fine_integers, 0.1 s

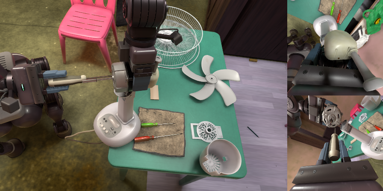R 457 337 1024, 21 98 -4, 63 -17 -76, 25. L 532 515 1053, 20 -12 -97, 96 -19 21, 74. Camera 788 368 1447, -42 30 -86, 43 90 10
45674,33677,102441,-16101,-4015,-7057,2494,53152,51493,105338,22704,18434,1166,7436

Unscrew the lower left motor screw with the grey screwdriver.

45743,34234,102483,-16097,-4009,-7053,0,53118,51261,105538,22602,18408,860,6500
